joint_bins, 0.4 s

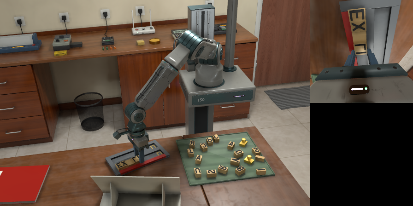R joints 25 60 -31 85 39 46 -3, 481 -409 31, 0 0 -100, -92 -38 0, 36. Torso joints 525. Base. Camera 1616 -417 928, -87 7 -49, 11 99 -5

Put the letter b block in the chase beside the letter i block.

127 127 128 129 127 129 129 116 128 128 128 128
